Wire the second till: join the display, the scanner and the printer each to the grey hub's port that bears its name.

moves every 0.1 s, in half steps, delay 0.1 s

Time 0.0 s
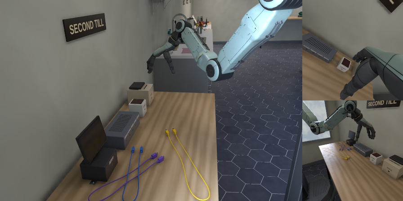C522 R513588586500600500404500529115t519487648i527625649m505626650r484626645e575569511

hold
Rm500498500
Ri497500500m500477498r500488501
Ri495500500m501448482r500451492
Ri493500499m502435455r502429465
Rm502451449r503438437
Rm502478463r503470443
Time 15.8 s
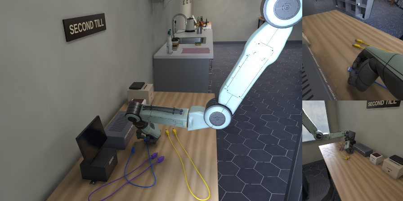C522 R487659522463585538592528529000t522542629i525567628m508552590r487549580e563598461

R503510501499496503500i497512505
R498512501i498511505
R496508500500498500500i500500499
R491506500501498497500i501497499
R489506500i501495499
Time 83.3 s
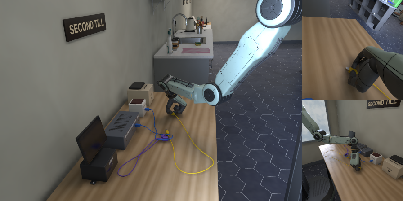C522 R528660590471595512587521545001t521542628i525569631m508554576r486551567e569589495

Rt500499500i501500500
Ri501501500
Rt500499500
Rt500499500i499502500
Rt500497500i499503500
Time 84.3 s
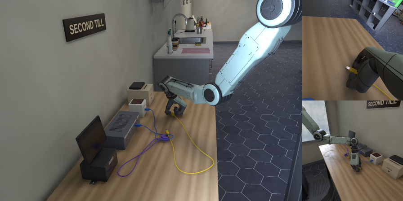C522 R528660590471595512587521545012t522535629i523577631m508554584r486548576e569590495

Rm500499505r500500504
Rm500499504
hold
R500496500
R499478498
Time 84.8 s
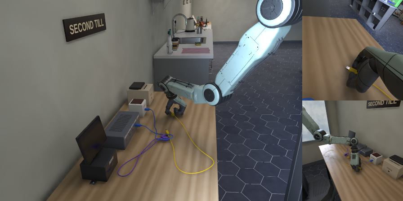C522 R528660590471595512587521545009t522536629i523577631m508552590r486548579e569590495

R498458496500494500500
R495458489499478498500
R493466479498460496500
R490474472496448495500
R486476469496444495500
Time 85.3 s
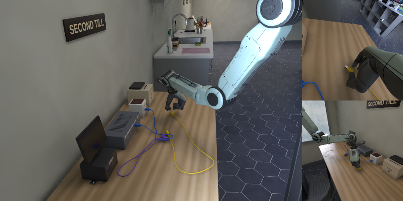C522 R526650585471596503572520567009t522536629i523576631m508552590r486548579e573594489

R485480470498442496500
R486484469498440496500
R486488467498440496500
R486490467498440496500
R486494467498440496500
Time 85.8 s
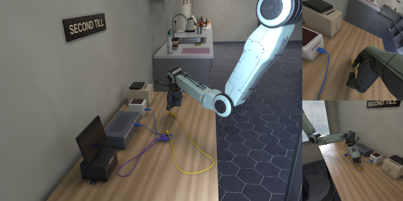C522 R522646575479597487525519595009t522536629i523576631m508552590r486548579e579598482

R486498467500442496500
R486500467500442496500
R484500468500440496500
R484500468500440496500
R485500465503442497500
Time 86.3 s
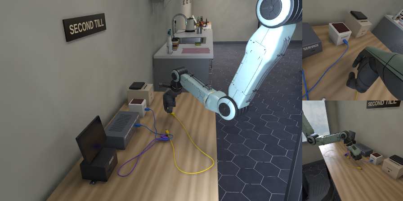C522 R519645566494598479469518593009t522536629i523576631m508552590r486548579e582600480

R484500463503442497500
R485500465503442497500
R485500465501440497500
R486500463501440497500
R485500465504442498500
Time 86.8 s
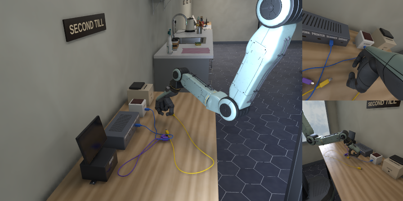C522 R515645556509598483424517562009t522536629i523576631m508552590r486548579e582600479

R485500465504442500500
R486498463504440500500
R488500462504440498500
R486500463504442498500
R487500464503442501500
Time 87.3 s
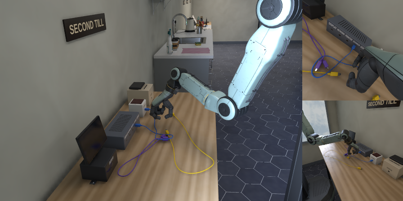C522 R511645546516599496402516512009t522536629i523576631m508552590r486548579e580599480

R489500464503442501500
R489500464503442501500
R488502462503440501500
R489502464503440503500
R489504464503442503500
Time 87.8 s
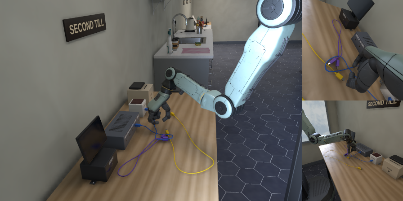C522 R508646536513599509411515457009t522536629i523576631m508552590r486548579e577598481

R489508464502442504500
R489510465502442504500
R489512465502442504500
R491514465502444504500
R492516466502446504500
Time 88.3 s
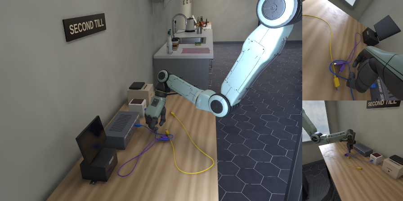C522 R504649526502599516448515416009t522536629i523576631m508552590r486548579e572596482

R493512475499454503500
R494508481499466503500
R494506487501478502500
R499504492500488500500
R500502496
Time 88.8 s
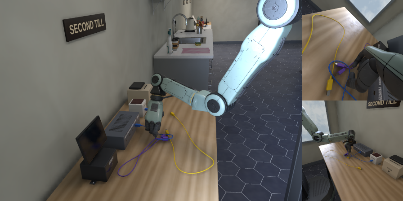C522 R503651521495599516475514404009t522536629i523576631m508552590r486548579e569595482

R499500498500498500500
R500500500
hold
hold
hold
R516500497498502501500
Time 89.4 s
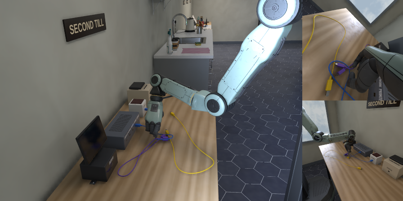C522 R503651521495599516476514404009t522536629i523576631m508552590r486548579e569595482

R536502493496502502500
R552512490496500502500
R555520491496500500500
R534526494
R510528498
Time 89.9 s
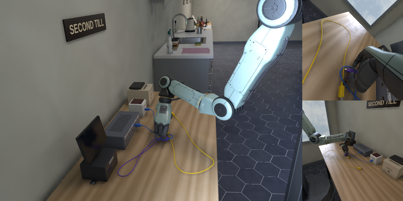C522 R514655519494599512475511404009t522536629i523576631m508552590r486548579e576599478

R500524500
R500518500t500501500i500498500
Rt500504500i500495500
Ri501495500
Ri501495500
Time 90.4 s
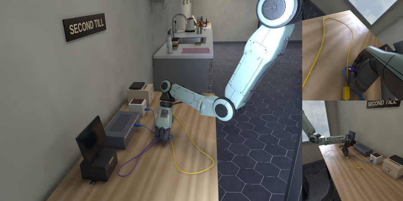C522 R514659519495599513475511404005t522539629i524573631m508552590r486548579e577599478

Rt500502500i501495500
Ri500495500
Rt501502498i501495497m500500499
Rt502514492i503485491m500500497r500501497
Rt503524486i505477484m500499496r500500496
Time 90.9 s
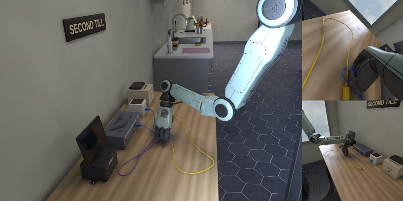C522 R514659519495599513475511404000t523541627i525568630m508552589r486548579e577599478

Rt503526485i505475483m500500496
R500498500m500500496r500500497
R500480496500504500500i505475482m500500496r500500497
R500466485500510500500t504527484i506474481m500500496r500500497
R500472465500524500500m500500496r500501497
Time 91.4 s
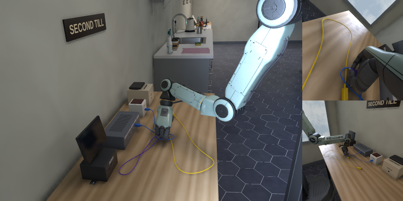C522 R514655517495599513471511405000t522542628i525568631m508552582r486548573e578600476

R499488448500538500500m500500496r500501497
R495498439500544500500
R489502435498546501500m500501497r500501497
R485504435499546503500
R483506435501546502500
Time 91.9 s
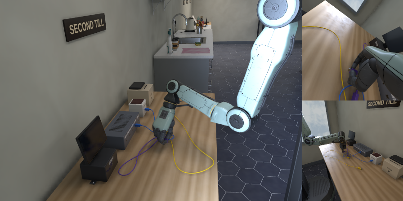C522 R512654501501599514435511425000t522542628i524568632m508553577r486550569e589605461

R481506436500544500500m500501499r500502498
R478506435499540503500
R476506434501538502500
R474508435501536502500
R475510441499532503500
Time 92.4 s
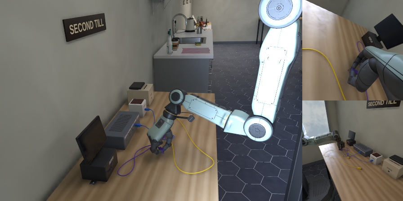C522 R506655483506599513411511455000t522542628i524568632m508554576r486552567e600607450

R478512450499526503500
R488514472500516500500
R494516492t503521488i505479486
Rt501507497i502492496
R500504500t500499500i500500501
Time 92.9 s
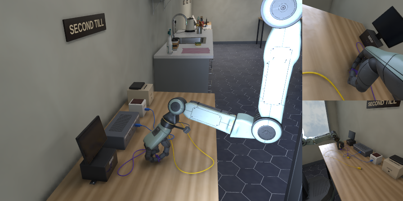C522 R503659476508599512406511468000t522542628i524568632m508554576r486552567e603607448

Ri500501500
Rt500499500
Rt500499500i500501499
Rt500497500i499503500
Rt500493500i499509499m500499504r500498503
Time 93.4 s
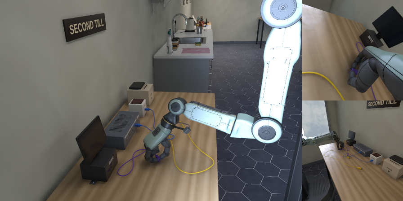C522 R503659476507599512406511467003t522540628i524570632m508554576r486552567e603607448

Ri499508499m500499508r500497507
Rt501498500i500504499m500498509r500497509
R500496500t500502501i500499500m500500510r500498510
R499478503496498500500t500502500i500497499m500500506r500499506
R496462506491498500500t500507498i501492497m500501501r500500501
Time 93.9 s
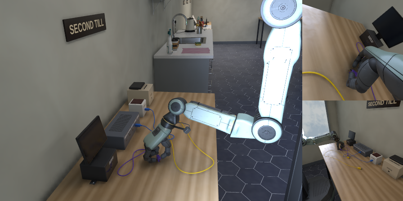C522 R503657476507599511406511466009t522536629i524576631m508552588r486548579e603607448

R490468517476496495500t500502500i500497500m500500501r500500501
R484484529458492490500t500503500i500497501
R480494535451492488500t500501501i500499502
R480496535451492488500i500497500
R485496531458492490500t500503500i500498500
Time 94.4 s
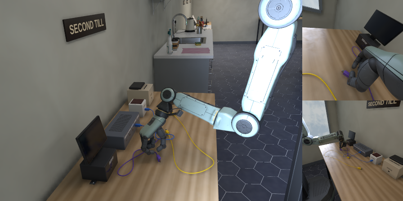C522 R499652481515596476409504458002t522540629i524570631m508552589r486548580e585604461

R489496524467494490500t500502499i500497499
R491498515477496492500t501507497i502493497m500500497r500501497
R495500509488498497500t500501500i500499500m500501500r500501500
R499500503495500498500t500502500i500499500
R500498500t500499502i499504502r500500502
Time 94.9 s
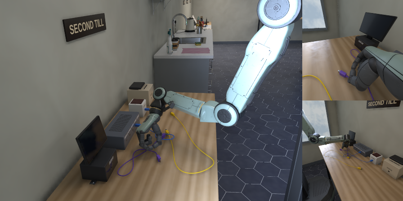C522 R498651485522588458411500454000t523544628i525567630m508553589r486549579e576601471

R500500500t500499501
hold
hold
R502500495504502494500
R505502491505506487500
R506502489507510482500
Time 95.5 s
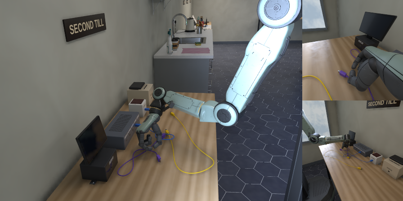C522 R498651484524588459411504455000t522544629i525569631m508553589r486549580e576601470

R508502488510512478500
R509506485509512476500
R509510485509514476500
R511514484511514476500
R513520484510510478500
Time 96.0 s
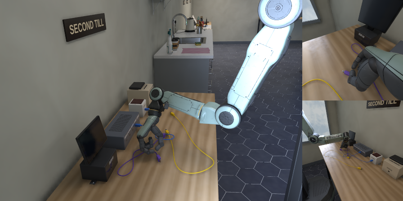C522 R501653481538585463409527468000t522544629i525569631m508553589r486549580e576602466

R508520488505506487500
R503516497
R500512500
R501510502
R505508502498500505500
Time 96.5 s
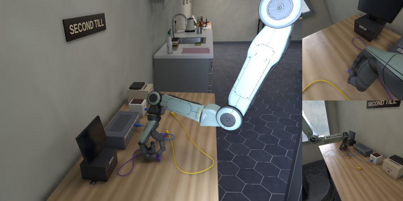C522 R503657479544582464411536473000t523543628i525569631m508553589r486549580e576602465

R509506500497500512500t498501501
R512504502495500519500
R514504503492500523500t497499502
R515504504492500521500t497498503
R515504504495500518500
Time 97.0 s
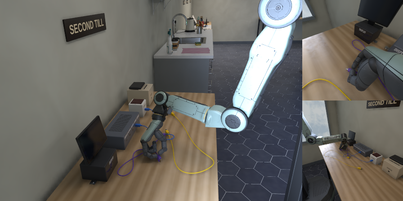C522 R504657479531587461406521472000t524545627i524570631m508553589r486549580e583604463

R515508504499500507500t497498503
R517512504500500496500
R515510504502500488500
R511506504504500485500t501500498i500502500
R508510503504498485500i499503501
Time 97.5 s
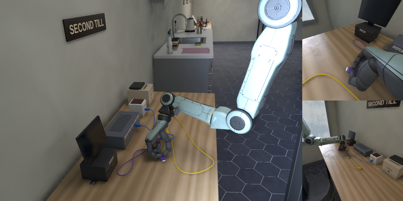C522 R508658481531586460406521472000t520542631i525568630m508553589r486549580e585604463

R507514501503498488500
R502514499t501497500i498506503
R500514500
R500514500t501495500i497511505
R497514499i497513506
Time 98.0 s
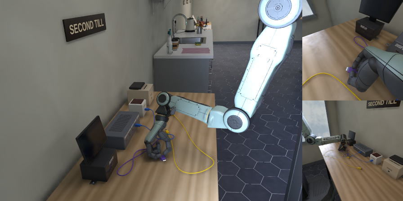C522 R508659481536585463408527471002t522540629i525569627m508553589r486549580e583604463

R499514498500502496500i497513506
R504514498t500499500i497513507
R509512500i497513507
R511508500500500500500t499499501i499502501
R512508502
